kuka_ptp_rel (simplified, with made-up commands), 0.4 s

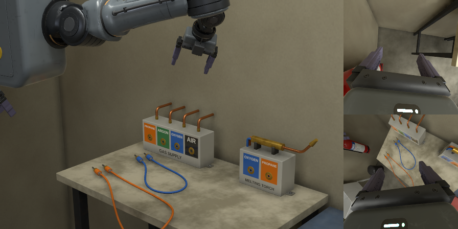R joints -12 105 15 123 -51 25 -72, 433 -317 1273, 26 49 -83, 55 -79 -29, 94. L joints -15 53 21 86 -66 -14 -129, 418 550 984, 45 -20 -87, -25 -96 9, 94. Torso joints 601. Base. Camera -1042 -1231 1674, 79 53 -31, 55 -83 -2

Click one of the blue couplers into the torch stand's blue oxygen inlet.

R: PTP_REL {A1 -0.04, A2 -3.45, A3 -2.60, A4 1.26, A5 1.07, A6 -5.04, A7 -3.12}
R: GRIP(54.0)
L: PTP_REL {A1 -0.07, A2 -0.01, A3 0.05, A4 0.04, A5 -0.01, A6 0.00, A7 0.01}
